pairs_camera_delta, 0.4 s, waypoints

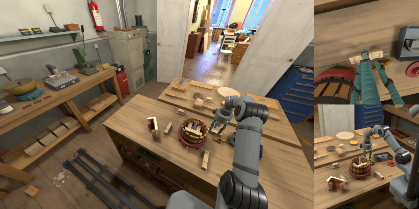R 461 206 840, 0 75 66, 100 -2 2, 56. Base. Camera 761, 0 -75 -66

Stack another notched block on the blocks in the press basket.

position x=+0 y=+17 z=+17 rotation rx=+0.1 ry=+0.0 rz=+0.0 | base forward=+0 left=+0 turn_left=+0.0
